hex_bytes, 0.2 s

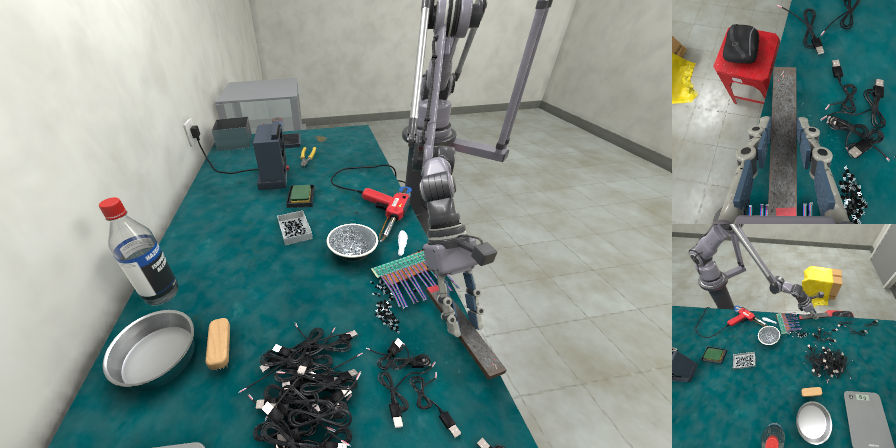R 204 472 328, 17 81 -56, -96 0 -30, 31. Camera 1282, -3 61 80, 100 4 0

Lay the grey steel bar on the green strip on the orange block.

773804786730804920FF2
